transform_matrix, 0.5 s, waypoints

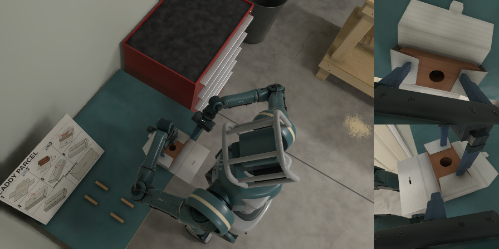R 337 -99 59, 2 70 -72, 100 0 2, 0. L 397 20 47, -13 -2 -99, 16 -99 0, 110. Base. Camera 72 446 1491, 21 -36 -91, -76 -64 8
right matrix: -0.011 1.000 0.016 0.337 0.718 -0.004 0.696 -0.099 0.696 0.019 -0.718 0.059; gripper: 0.000
left matrix: 0.979 0.155 -0.132 0.397 0.154 -0.988 -0.018 0.020 -0.134 -0.003 -0.991 0.047; gripper: 0.110
base: 0.000 0.000 0.000

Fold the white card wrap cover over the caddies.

right matrix: 0.156 0.961 0.229 0.265 0.566 -0.277 0.776 -0.139 0.809 0.009 -0.587 0.033
left matrix: 0.979 0.156 -0.134 0.398 0.155 -0.988 -0.017 0.021 -0.135 -0.004 -0.991 0.042
